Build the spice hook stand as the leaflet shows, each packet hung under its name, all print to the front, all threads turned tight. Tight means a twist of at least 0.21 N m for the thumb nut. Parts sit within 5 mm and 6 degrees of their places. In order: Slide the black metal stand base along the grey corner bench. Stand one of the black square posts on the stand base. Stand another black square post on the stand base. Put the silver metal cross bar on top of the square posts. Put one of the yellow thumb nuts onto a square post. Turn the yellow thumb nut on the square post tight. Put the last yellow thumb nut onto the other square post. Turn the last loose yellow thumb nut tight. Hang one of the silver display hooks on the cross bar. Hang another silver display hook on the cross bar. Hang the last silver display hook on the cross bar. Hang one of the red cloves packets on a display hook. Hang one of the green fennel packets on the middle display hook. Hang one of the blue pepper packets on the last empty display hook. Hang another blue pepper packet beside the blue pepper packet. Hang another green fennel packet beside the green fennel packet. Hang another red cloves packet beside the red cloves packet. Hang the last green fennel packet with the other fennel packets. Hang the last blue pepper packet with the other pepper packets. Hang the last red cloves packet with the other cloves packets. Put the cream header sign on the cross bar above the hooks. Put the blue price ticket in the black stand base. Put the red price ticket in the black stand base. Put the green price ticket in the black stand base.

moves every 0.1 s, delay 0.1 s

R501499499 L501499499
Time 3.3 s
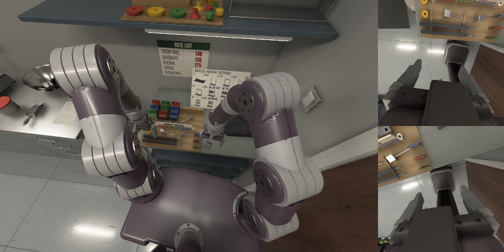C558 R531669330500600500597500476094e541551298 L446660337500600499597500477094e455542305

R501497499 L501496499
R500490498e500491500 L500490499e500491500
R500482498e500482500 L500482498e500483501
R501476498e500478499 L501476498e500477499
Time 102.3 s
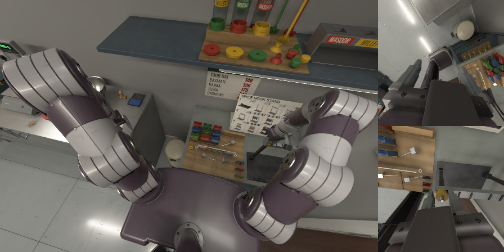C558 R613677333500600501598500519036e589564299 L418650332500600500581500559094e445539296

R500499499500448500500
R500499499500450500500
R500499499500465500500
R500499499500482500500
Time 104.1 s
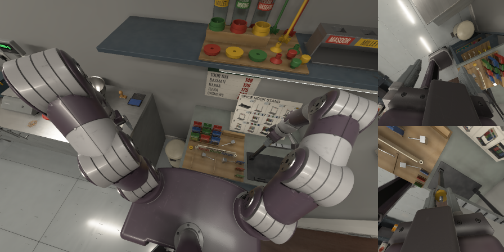C558 R613676333500600501592499540029e589563299 L418650332500600500581500559094e445539296

R500500498500553501500
R500500498500553501500
R500500498500553501500
R499500499500553501500
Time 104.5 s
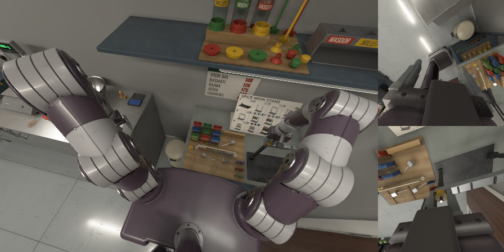C558 R613677333500600501592500461029e589563298 L418650332500600500581500559094e445539296

R499500499500553501500
R499500499500553501500
R500500498500553501500
R500500499500552500500
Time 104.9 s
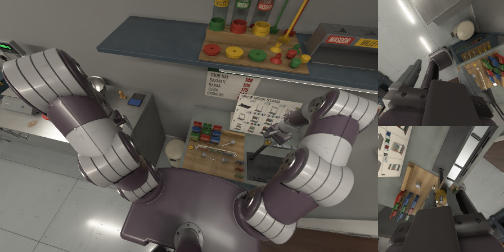C558 R613677333500600501536501407029e589564299 L418650332500600500581500559094e445539296

R499500499500553500500
R499500499500553500500
R500500498500553501500e502498502 Le500501500
R500500498500553501500
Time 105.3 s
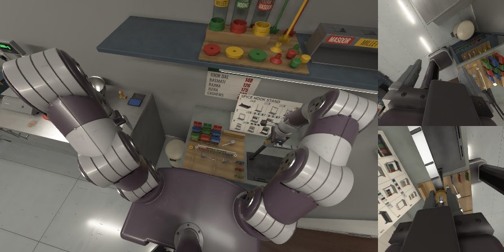C558 R613677333500600501458501409029e589564299 L418650332500600500581500559094e445539296

R500500498500553500500
R499500499500553500500
R499500499500553500500
R500500499500553500500
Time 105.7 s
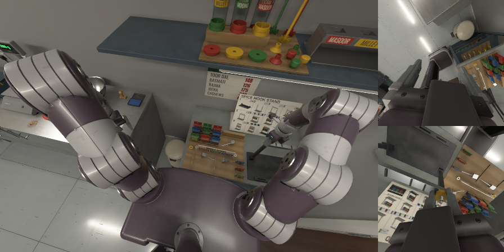C558 R613677333500600501405501467029e590563299 L418650332500600500581500559094e445540296

R500500499500549500500
R500500499500534500500
R500500499501517500510
R500500498501507500507
